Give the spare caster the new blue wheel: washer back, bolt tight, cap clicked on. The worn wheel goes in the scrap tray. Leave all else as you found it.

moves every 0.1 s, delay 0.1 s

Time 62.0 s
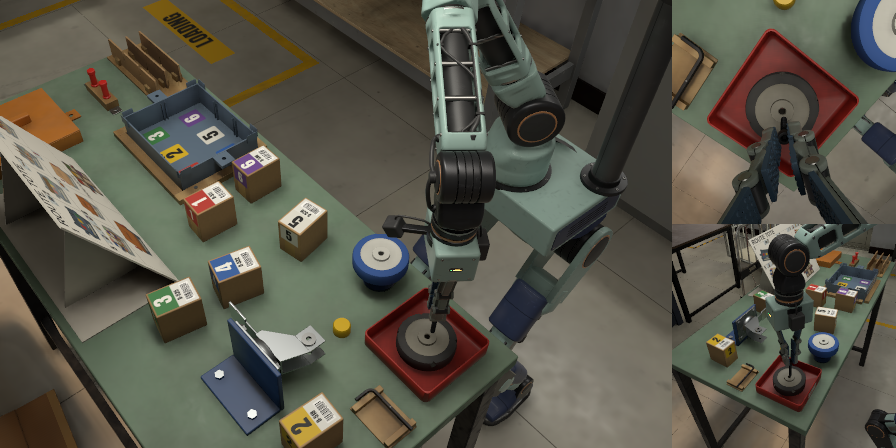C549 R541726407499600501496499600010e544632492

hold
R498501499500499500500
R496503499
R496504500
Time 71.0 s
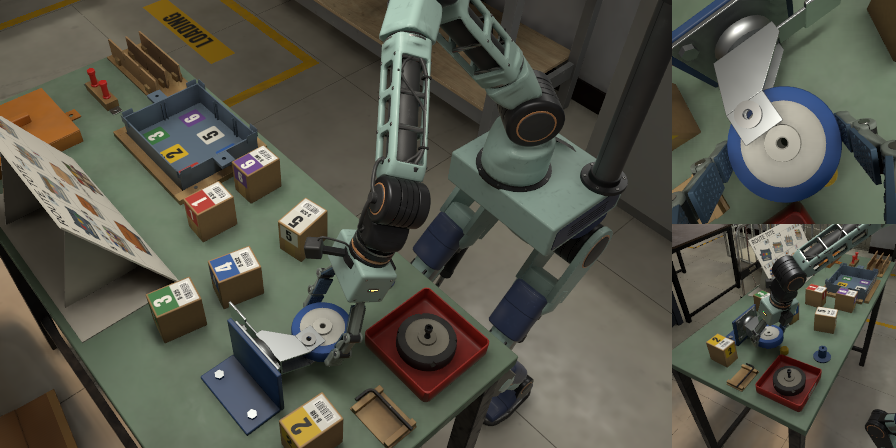C549 R496740405463592487468500595099e534639493

R499500498
R498499497
R496499496
R496499496
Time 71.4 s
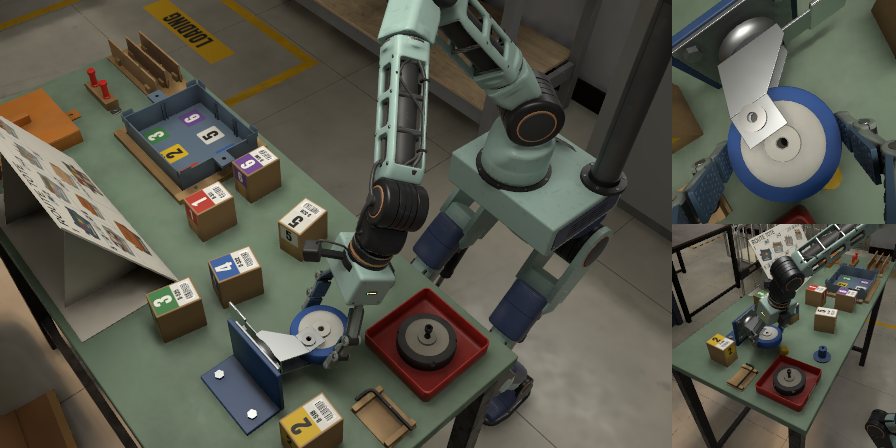C549 R495740404463592488468500595099e533640492

R497499496
R497499496
R497499495
R496499495
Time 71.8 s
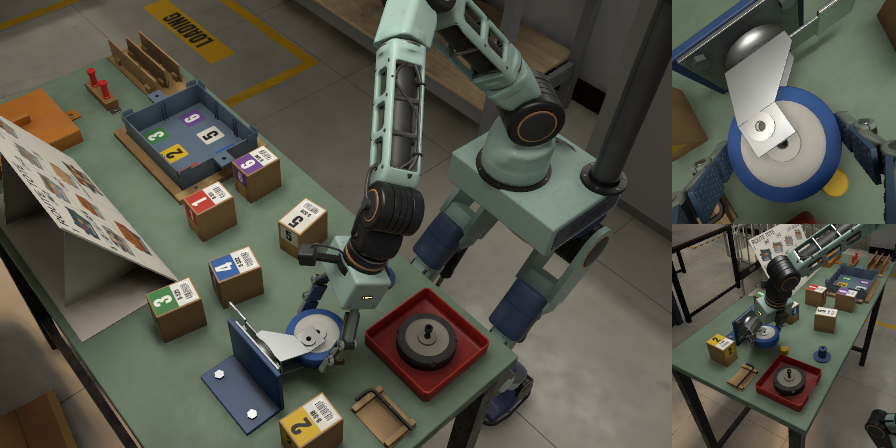C549 R494740402463592488468500595099e532641491

R497499496
R497499496
R497499496
R497499496
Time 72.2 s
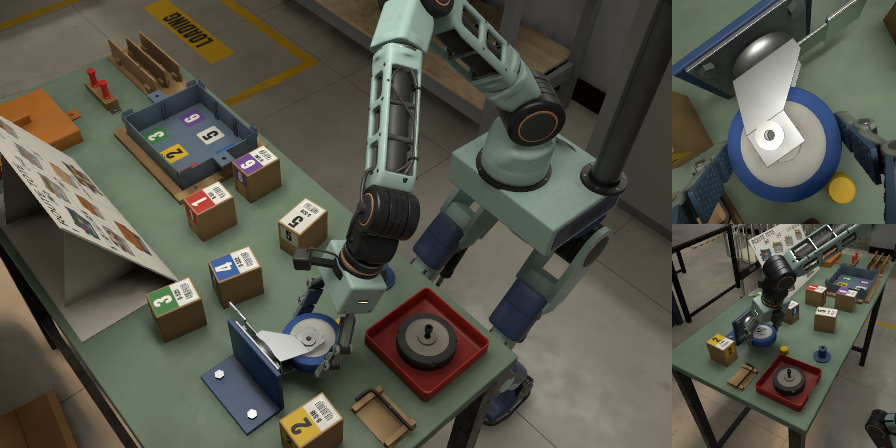C549 R492740400463592488468500595099e531642489

R497499496
R497499497
hold
hold
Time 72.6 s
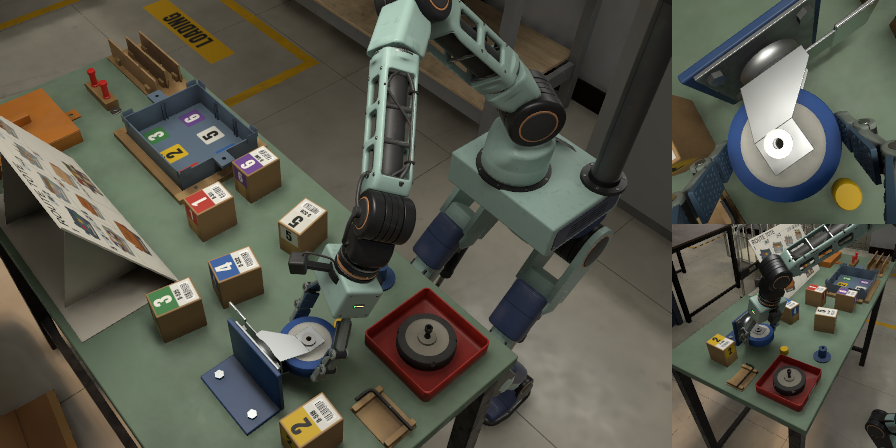C549 R491740399463592488468500595099e530643488

hold
R501500500500500500513
hold
hold
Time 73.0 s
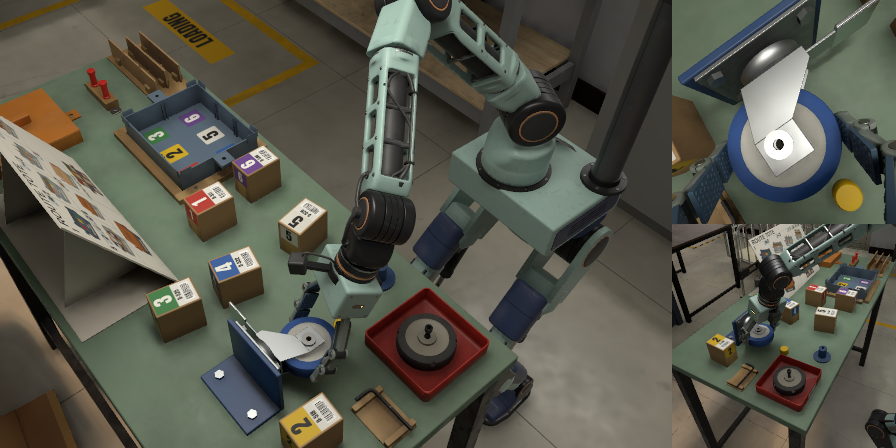C549 R491740398463592488468500595102e530643488

hold
R500496500
R500486500
R504478501500501499500e504495506
